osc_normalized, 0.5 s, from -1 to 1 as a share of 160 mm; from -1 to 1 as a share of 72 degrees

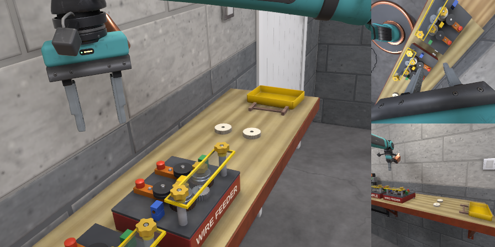R 517 141 1148, 0 0 -100, 74 68 0, 50. Camera 177 509 1350, 43 -80 -42, -90 -43 -9

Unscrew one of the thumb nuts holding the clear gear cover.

[-0.423, -0.229, -0.460, 0.002, -0.006, -0.804, 0.27]
